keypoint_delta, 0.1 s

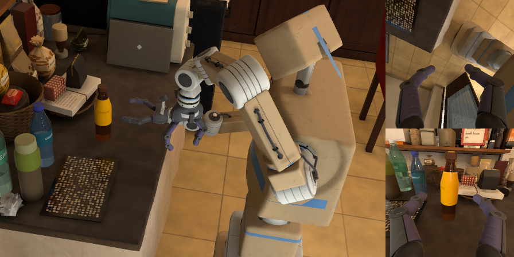R -127 1142 1531, -99 1 12, 12 0 99, 96, tips 0 -56 146, 0 56 146. L 62 961 1144, 0 100 0, 92 0 38, 60, tips 0 39 146, 0 -38 147. Camera 1292, 6 62 78, 100 -9 0

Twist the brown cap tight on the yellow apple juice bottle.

R505498499500499497502499505t500500500i500500500 L500500500504500501496500498i500500500
